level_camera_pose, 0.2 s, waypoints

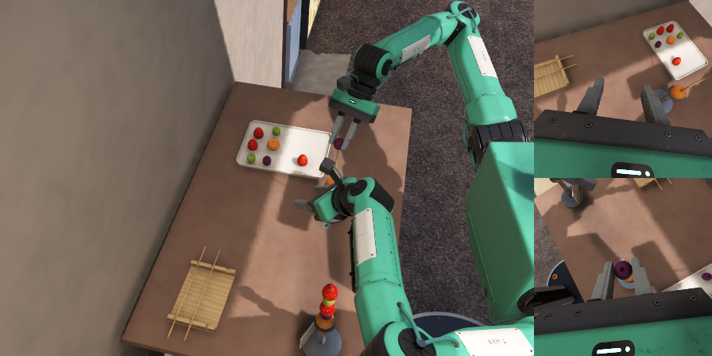R 180 956 964, -34 80 -49, -82 0 58, 25. L 100 968 798, -50 64 57, 75 0 66, 53. Base. Camera 1228, 0 75 66, 100 0 0
R545739491466580451418500558025 L525742449450564557575500566053 B500500500

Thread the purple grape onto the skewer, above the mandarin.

R545761491465580452419500558024 L525742450449564558575500566053 B500501500
